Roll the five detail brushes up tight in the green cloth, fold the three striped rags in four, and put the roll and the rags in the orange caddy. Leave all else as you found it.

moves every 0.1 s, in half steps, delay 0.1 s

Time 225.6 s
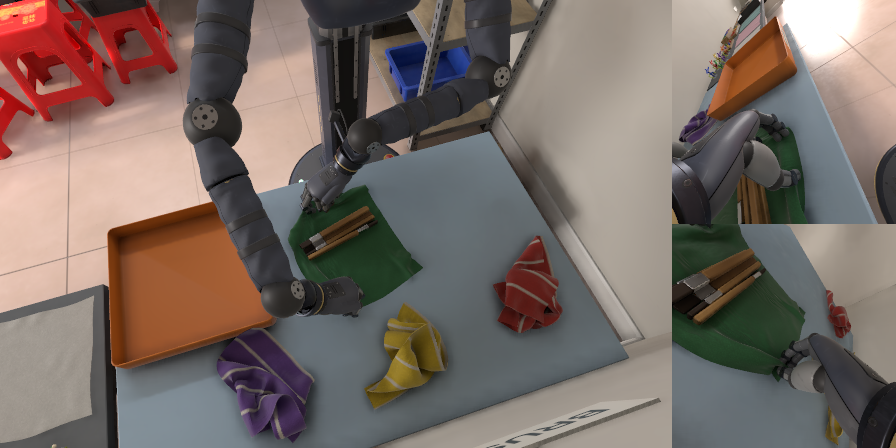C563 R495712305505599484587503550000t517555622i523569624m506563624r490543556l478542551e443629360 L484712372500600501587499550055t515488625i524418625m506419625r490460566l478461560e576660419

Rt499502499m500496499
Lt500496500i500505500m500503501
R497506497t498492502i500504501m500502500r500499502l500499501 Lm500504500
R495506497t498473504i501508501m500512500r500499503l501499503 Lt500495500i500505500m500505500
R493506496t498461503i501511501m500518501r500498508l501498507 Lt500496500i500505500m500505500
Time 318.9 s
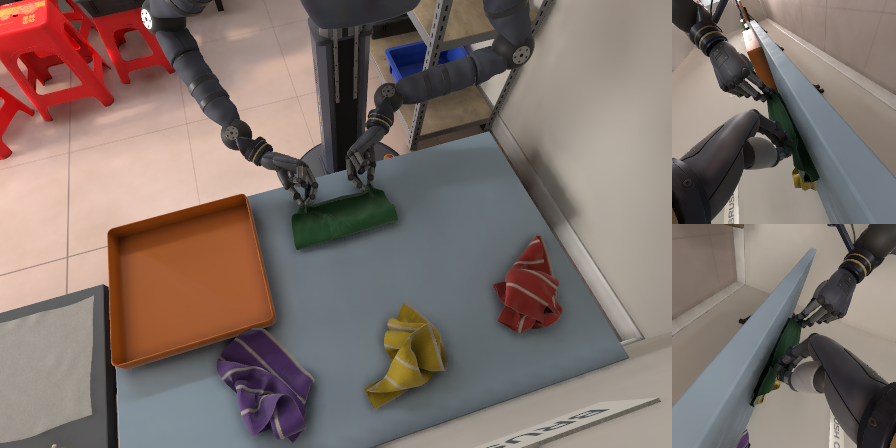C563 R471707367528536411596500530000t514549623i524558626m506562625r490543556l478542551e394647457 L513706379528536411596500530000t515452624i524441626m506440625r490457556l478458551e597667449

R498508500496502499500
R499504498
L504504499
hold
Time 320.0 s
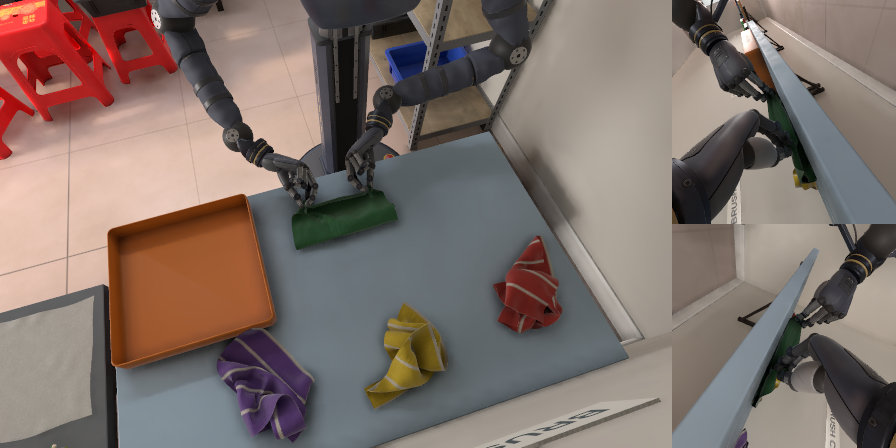C563 R471708368527534410596500529000t514549623i524558626m506562625r490543556l478542551e398650460 L512708379528534410595500530000t515452624i524441626m506440625r490457556l478458551e596667450

R498506501t502503499i499496498m500497498r500500502l500499501 L503508503t501497498i499503498m500502498r500501502l500501501
R496506499t502486501i500506499m501504499r500499504l500499503 L505506503t500514501i500494499m500494499r500502506l501501503
R494504499t502476501i500513499m501510500r500499506l501498507 L507506504t501521501i500488500m500489500r500502509l501503506
R494502499t501475500i499514499m500510500r500499504l501499504 L507504504t500527501i500488501m500489501l501502507
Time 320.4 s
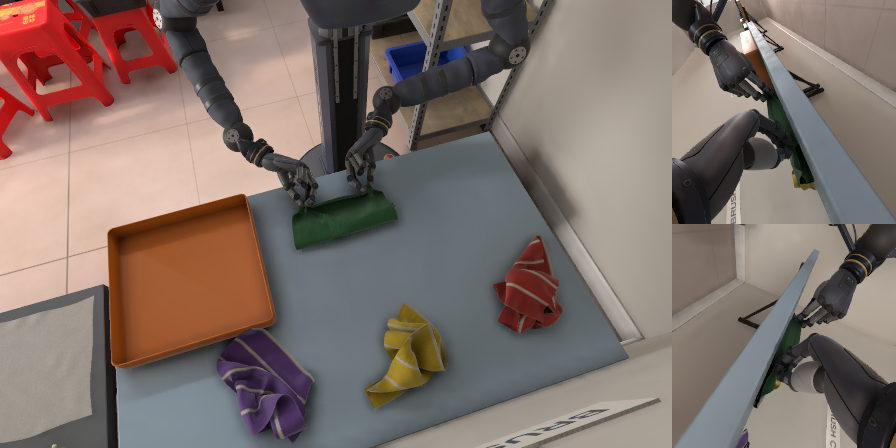C563 R471709368527534410596500529000t514547624i524559626m506563625r490542558l478541552e398650461 L513709380528534410595500530000t515454624i524439625m506438625r490458558l478459552e596668451

R496502499t500482500i500510500 L505502503t500517500i500492501m500493501
R496500499t499492500i500504500m500502500r500500502l500500502 L505502503m500498500r500500502
R496500501t500497500 L505502503l500500501
R494500501r500500502 L505500503l500500501
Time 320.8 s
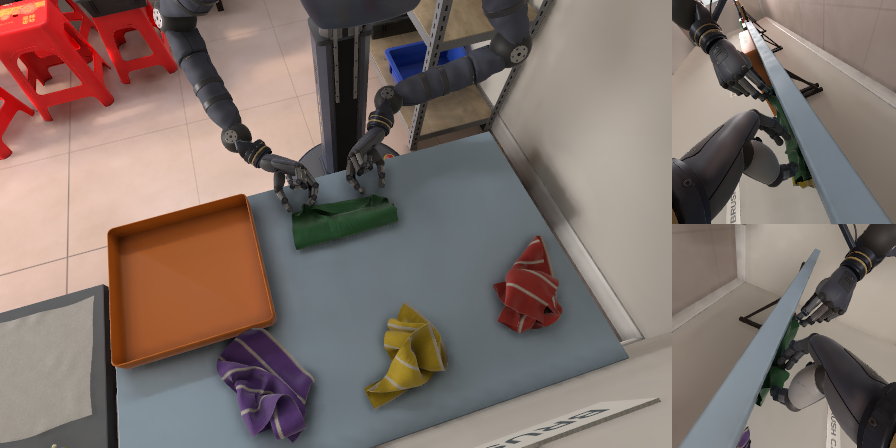C563 R469710368527534410596500529035t515522624i524572625m506572625r490541562l478540557e398650461 L514710381529534411595500531035t515478624i524428626m506428625r490459565l479461559e597667451

R493500503502500500500r500500502l500500501 L505498505
R494498507 L504498509
R495496511504500501500r500499501l501500501 L503498515502500500500
R494494515506498501500r500499501 L502496519506500501500
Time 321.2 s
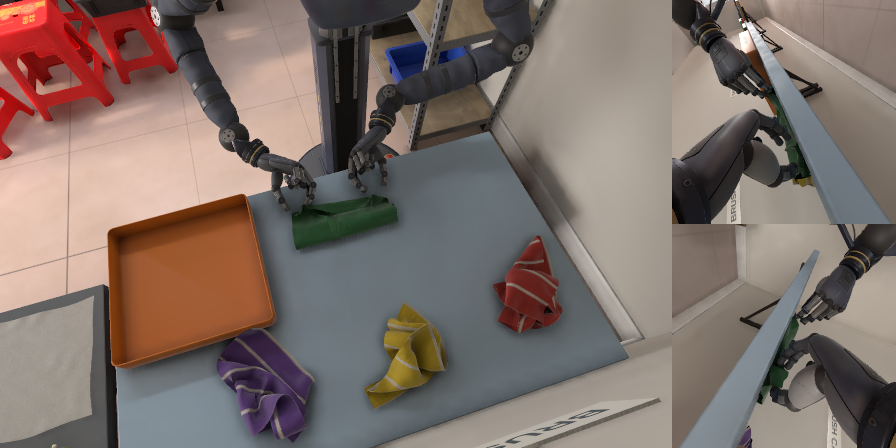C563 R468710369527535410596500529035t515522624i524572625m506572625r490541565l478540559e397649461 L515709382529534411595500531035t515478624i524428626m506428625r490460566l478461560e598667452

R494492519506498501500 L501494523508500502500
R493490523508500502500 L500490525508500502500
R495484521512502503500 L503486523511500505500
R498480518514502501500 L504482519513500505500
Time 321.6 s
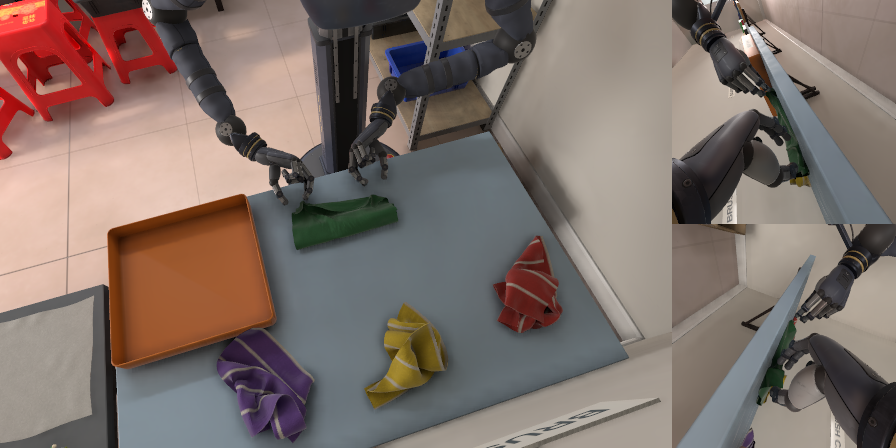C563 R466708373527540412596500530035t515522624i524572625m506572625r490540566l479540559e394644462 L515708387528539412595499530035t515479624i524428626m506428625r490460566l478461560e600666455

R501476513516504500500 L507476514515498507500e519488496
R502472509521504499500 L510472510517498508500
R503470507523504499500 L514468509519498508500
R503466503523506499500 L515466506518496510500
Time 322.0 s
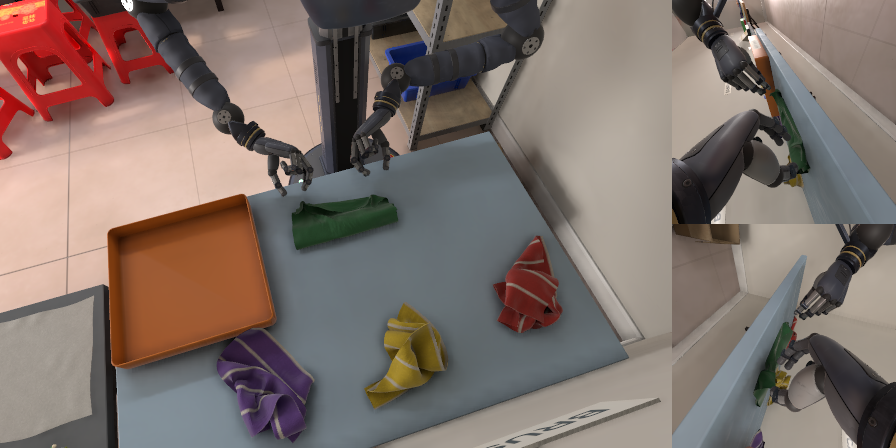C563 R466703376525551417596496527035t515522624i524572625m506572625r490540566l479540559e385635457 L517704391526550418595501531035t515479624i524428626m506428625r490460566l478461560e604664455

R504466501523506497500 L516464504518496512500
R504466501521506497500 L515466506518496510500
R504470501519506498500 L513470505517498508500
R503476503516504500500 L511474505515498507500
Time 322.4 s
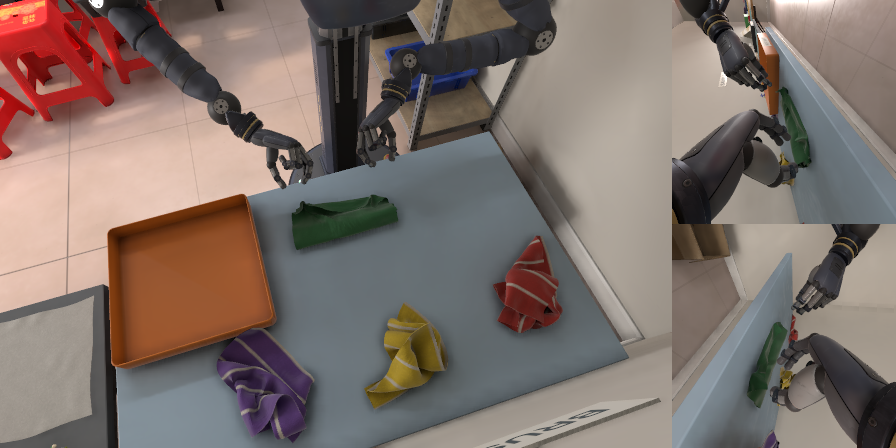C563 R467697377522564426597491522035t515522624i524572625m506572625r490540566l479540559e377625444 L520697392524563426594504534035t515479624i524428626m506428625r490460566l478461560e609660454

R502482500513504499500 L508482502511498507500
R502488500 L506488501505498503500
R500494500504502499500
R500498502502500500500 L500498500502500500500
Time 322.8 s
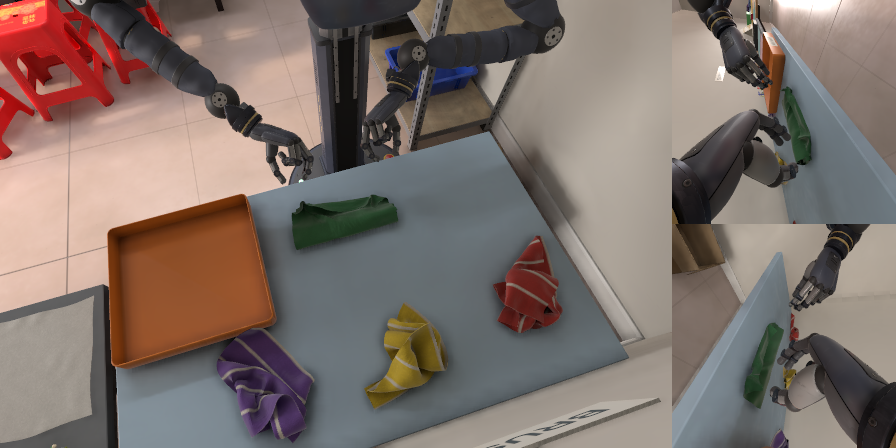C563 R467693377521570432598488518035t515522624i524572625m506572625r490540566l479540559e375618437 L522693393522570432593505535035t515479624i524428626m506428625r490460566l478461560e612658453

L500500500
hold
hold
hold
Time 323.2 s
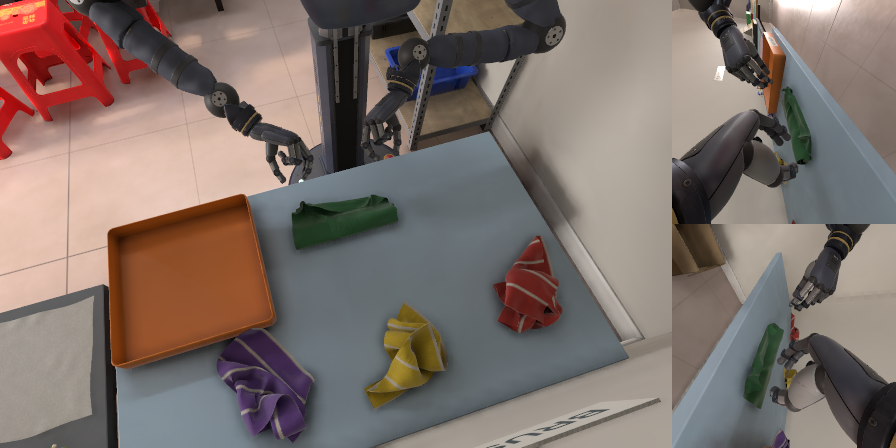C563 R467693378521571433598488517035t515522624i524572625m506572625r490540566l479540559e374618436 L522693393522571433593505535035t515479624i524428626m506428625r490460566l478461560e612658452

R503498497502502499500t500491500i500509500m500509500 L502498499500498502500
R503496495505506497500t500482500i500517500m500518500 L507496497501498502500
R506494491509510496500t500475500i500524500m500525500 L513494497505496505500
R509492486514516493500t500478500i500519501m500522500 L517490496508494508500
R512490482516520491500t500486500 L522488495510492509500
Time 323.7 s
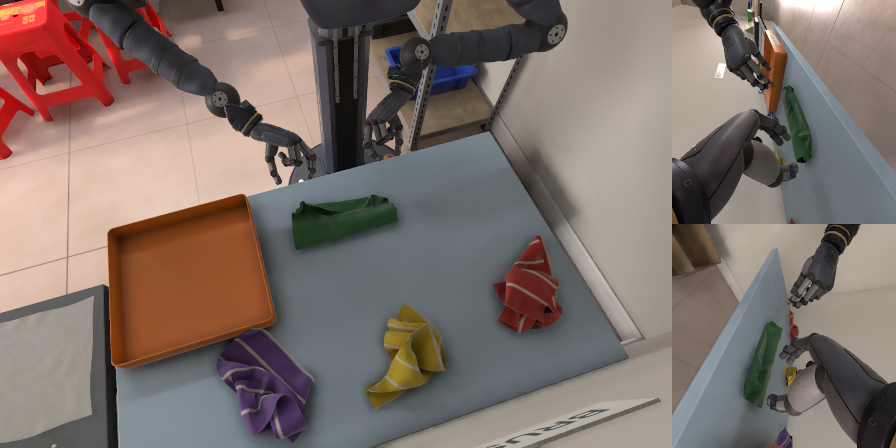C563 R468692377519573435598486513067t515506625i524588626m507588625r490540566l479540559e374618434 L523692393521572434593507537035t515479624i524428626m506428625r490460566l478461560e613657453

R513490478521524490500i500506500 L527486492512490511500
R514488476523526489500 L530486493513490513500
R514486475524528487500 L531486491515490514500
R514486475524528487500 L531486491516490512500e528470494
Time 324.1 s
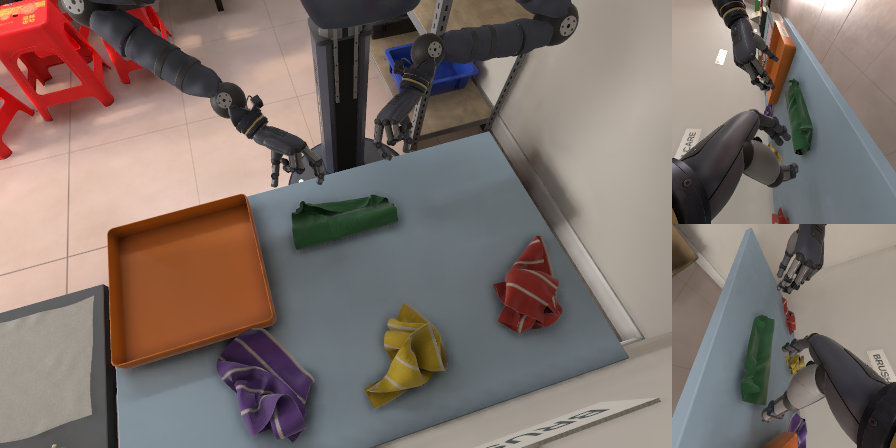C563 R470690372514581443597478493095t515492624i524602626m507602625r490540566l479540559e375620429 L529689392519579442589511544035t515479624i524428626m506428625r490460566l478461560e618653453

R514486475523528489500 L530484493514488511500e528470496
R516488475523528489500 L533486491513488513500
R516492475523530489500 L531486491515488514500t500504500i500496499m500496500
R518496473521530490500 L531488491516486512500t500510500i500490499m500490500
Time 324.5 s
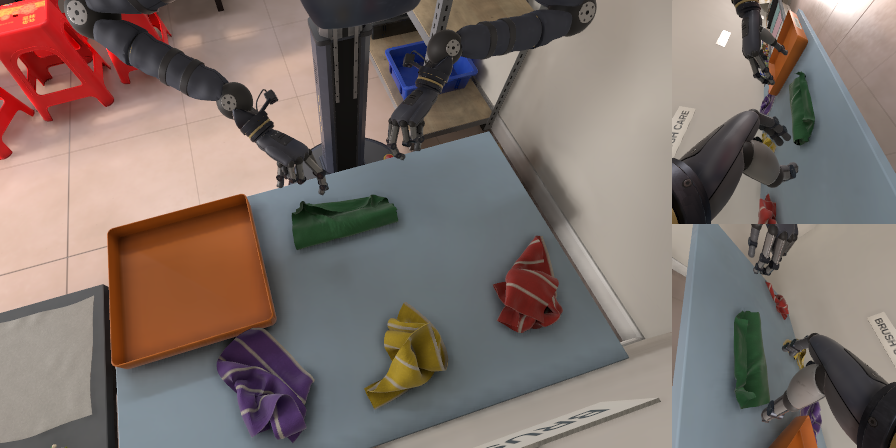C563 R473688367511589456591473468095t515492624i524602626m507602625r490540566l479540559e377623425 L535687390516587453584514553035t515479624i524428626m506428625r490460566l478461560e624646453

R519500472520530492500 L529490490516484512500i500491500
R519506470520532494500 L532492487516482510500
R521510470519534496500 L530492484516482510500
R523512470519534498500 L530494484518482510500
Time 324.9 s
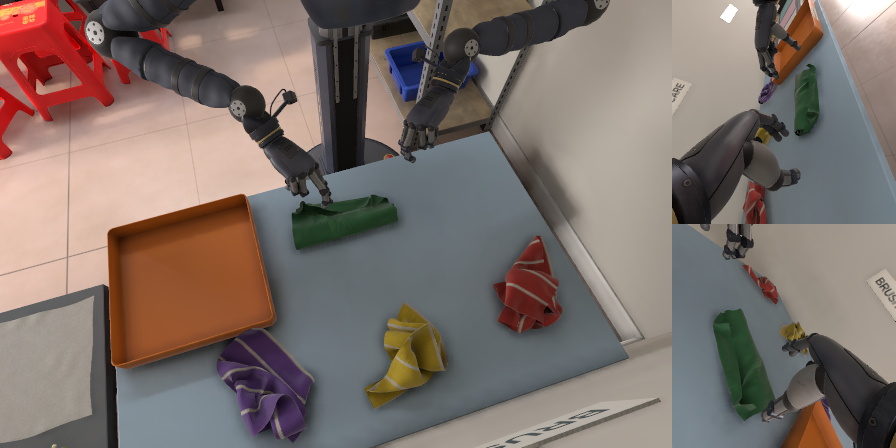C563 R477688361508595468579475444095t515492624i524602626m507602625r490540566l479540559e382634423 L542684389512593466576514564054t515488624i524418625m506419625r490460566l478461560e628641454

R526514469516534500500 L530494484518480510500
R526516469516534500500 L530496486518480510500
R524516469518532500500 L532496485518480510500
R523516470519532498500 L532496485516480510500
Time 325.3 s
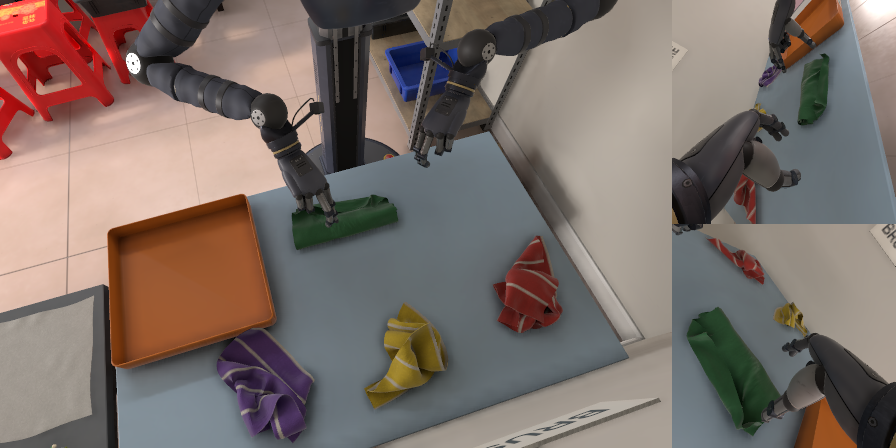C563 R482691355502598481561483423095t515492624i524602626m507602625r490540566l479540559e395651421 L548683386509598480565510576055t515488624i524418626m506418625r490460566l478461560e630638453

R523518470517534498500 L530496484516480510500
R521522472515530499500 L530496484517480508500
R518526475512526501500 L530496486515480507500
R512530482510520500500 L525496487509480506500
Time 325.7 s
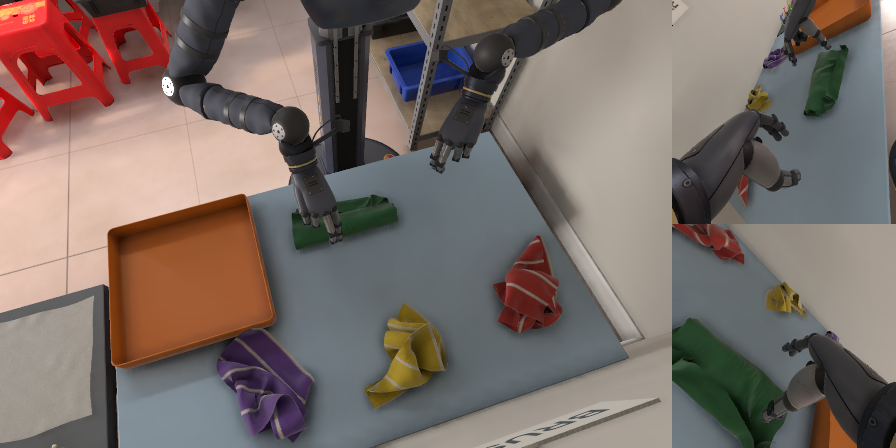C563 R487696349500600494541494409095t515492624i524602626m507602625r490540566l479540559e409662417 L555683383503600494552504585055t515488624i524418626m506418625r490460566l478461560e632634453

R509530488508514500500 L521498488505484503500
R504528493 L516498491503488503500
R500524498500502500500 L512500494502490500500
R500514500 L507500497
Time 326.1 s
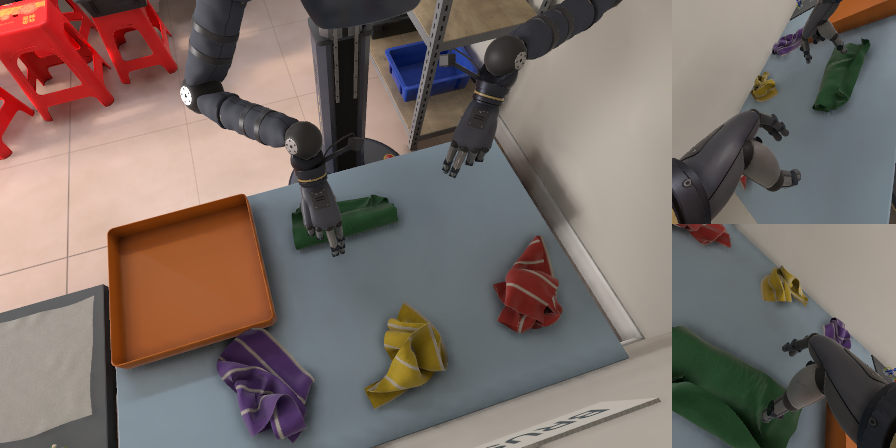C563 R490702346500600500530500405095t515492624i524602626m507602625r490540566l479540559e417666416 L560682381500600499541501591055t515488624i524418626m506418625r490460566l478461560e633633453

R500504500
R500500500
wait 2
R500502500 L500500500
R500506502
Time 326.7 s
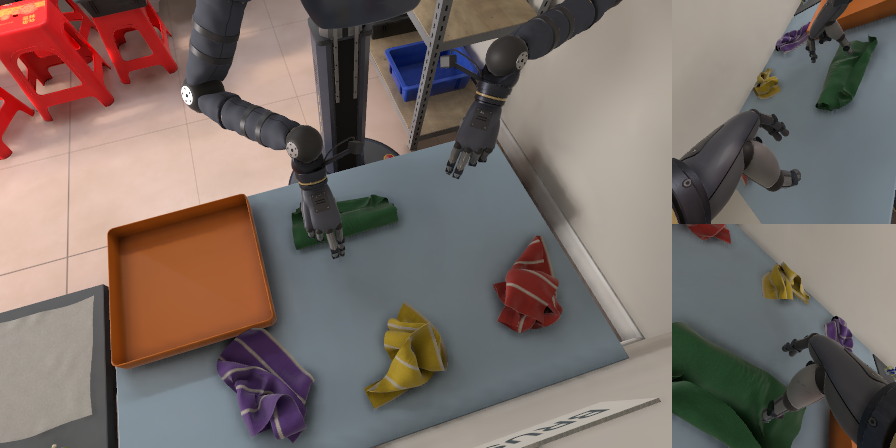C563 R489704346500600500530500405095t515492624i524602626m507602625r490540566l479540559e417666417 L560682380500600500539500592055t515488624i524418626m506418625r490460566l478461560e633633453

R500510502
R500514502
R501518504
R501520506
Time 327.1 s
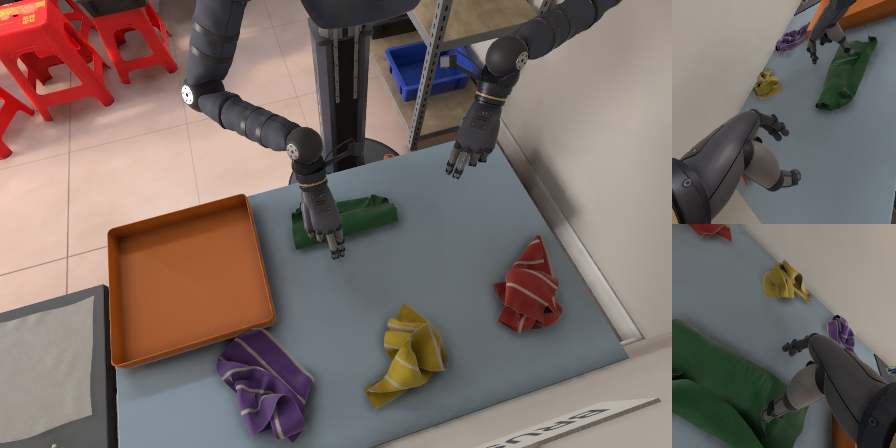C563 R489706347500600500530500405095t515492624i524602626m507602625r490540566l479540559e417666418 L560682380500600500539500592055t515488624i524418626m506418625r490460566l478461560e633633453

R503518507
R506512510498502500500
R509506512495502497500
R513500515493500496500
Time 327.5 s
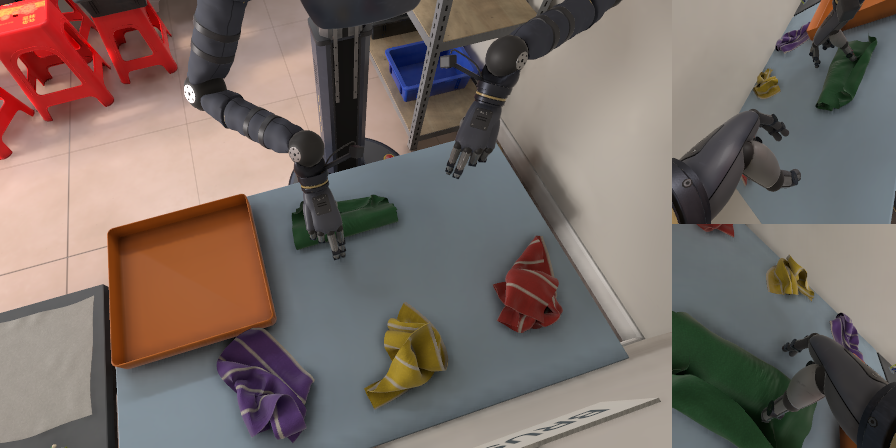C563 R490710348500600499529499404095t515492624i524602626m507602625r490540566l479540559e418667420 L560682380501600500539500592055t515488624i524418626m506418625r490460566l478461560e633633453

R514498518490500498500
R514496518490500498500
R514496518490500498500
R512494517488500497500
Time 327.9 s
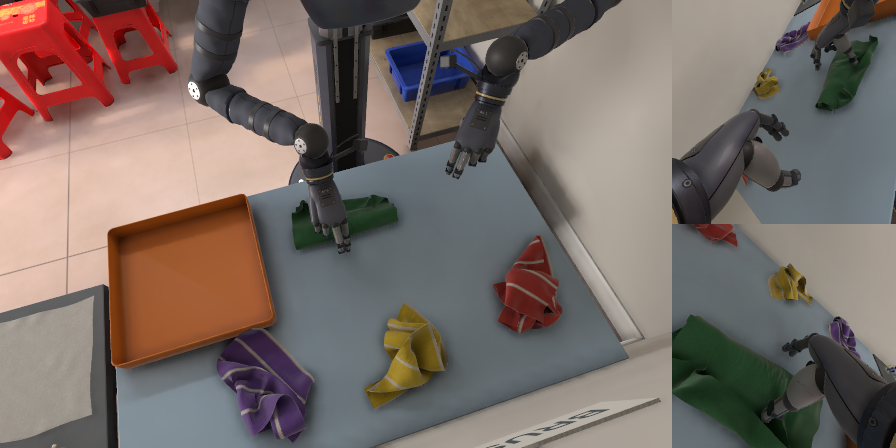C563 R493709352502600493529492405095t515492624i524602626m507602625r490540566l479540559e418668425 L560682380500600500539500592055t515488624i524418626m506418625r490460566l478461560e633633453

R512494521489500495500
R509494523489500495500e495500523
R510494521488500497500e495500523
R508492520490500498500
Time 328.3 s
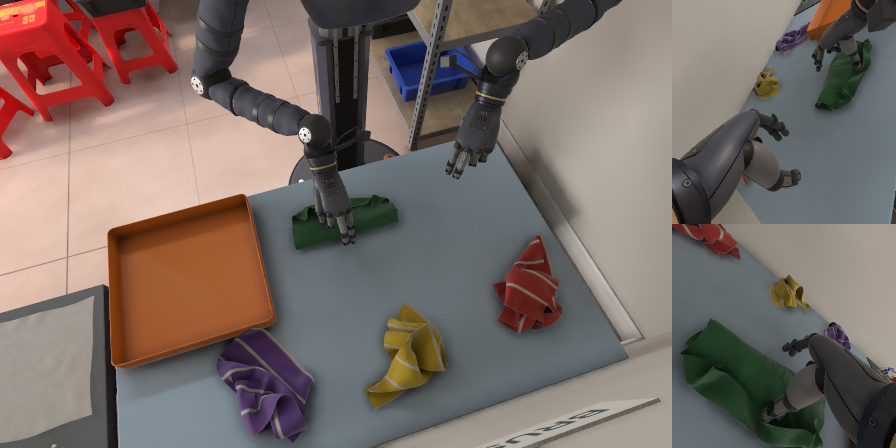C563 R496708356505599484529484406095t515492624i524602626m507602625r490540566l479540559e418669431 L560682380500600500539500592055t515488624i524418626m506418625r490460566l478461560e633633453

R507494522493500496500
R505496522493500496500
R503496523494500499500
R501498523
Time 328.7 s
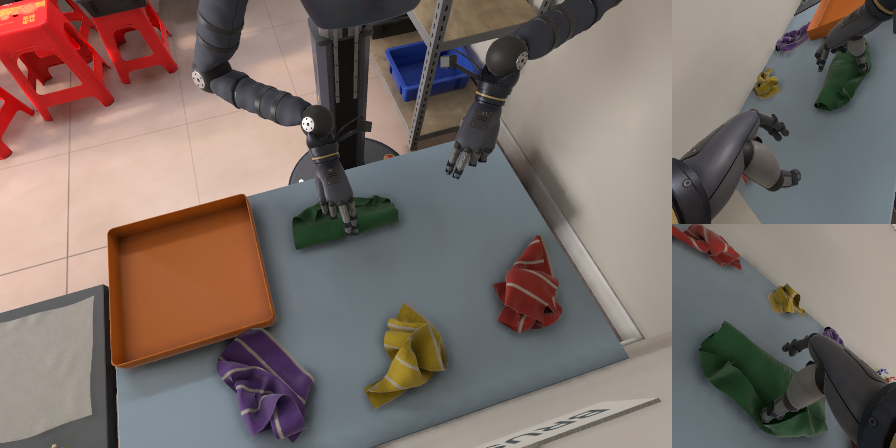C563 R497707360507597478528476407095t515492624i524602626m507602625r490540566l479540559e418669436 L560682380500600500539500592055t515488624i524418626m506418625r490460566l478461560e633633453

R500498518498500500500
R500500516
R500500510
R501500506
